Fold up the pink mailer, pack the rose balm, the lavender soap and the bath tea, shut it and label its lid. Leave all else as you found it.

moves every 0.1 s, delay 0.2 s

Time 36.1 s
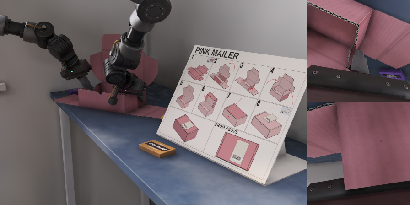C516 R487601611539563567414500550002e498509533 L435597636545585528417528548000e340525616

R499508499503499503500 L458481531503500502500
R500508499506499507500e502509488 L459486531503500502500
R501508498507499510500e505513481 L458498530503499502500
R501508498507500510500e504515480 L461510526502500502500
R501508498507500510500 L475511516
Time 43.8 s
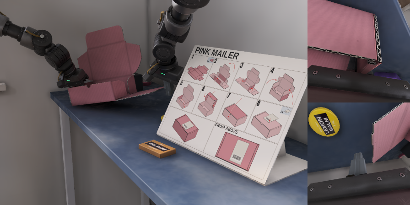C516 R513590584510584553418477552000e523498496 L431606638543584531418523552009e340522619

R471500519503500504510e492509514
R481500512500500500509 L501501499503500504500
R492499505499500498517 L502501499506500508500e515496501
R494500504499500498500 L506501496506500509500
R498500502498500497517 L505501497506500508500
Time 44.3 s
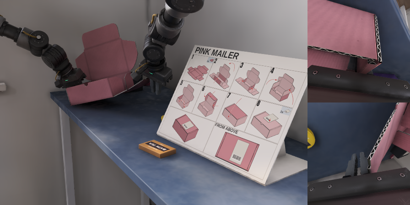C516 R500590592503582557421467551009e520501501 L430606639546584530419526552009e337522619

R498499502498500496500 L503501498506500509500
R497497502498500496520 L502501499507500510500
R493494505497500495500 L501504500507500509500
R489491508496500493522 L501506500506499508500
R486490510495500492500 L500506500
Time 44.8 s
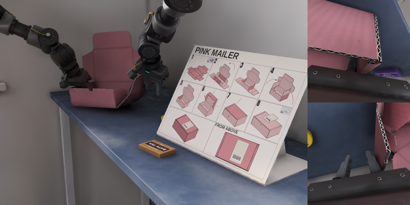C516 R499589593507584555419473552044e519501504 L431606638532587538416507554009e346521618

R484491511494500492516
R482492513494500492500
R480494514495500492500e483497536 L500506500501500500500
R479497515496500493500
R478500515496500495500
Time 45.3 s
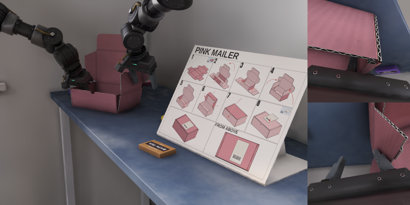C516 R490584599519586547416489553074e515500517 L431606637527587541416500554009e351522617

R478502515497500496500
R477503516498500497500
R477508516499500498500
R480516513
R486521510
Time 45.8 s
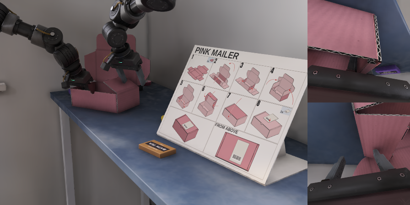C516 R481584605527586543416499554074e504501532 L431606637527587541416501554009e350522617

R492521507500500501489e488507507
R496522504
R498523502499500500480
R502523500
R507520497500500500483
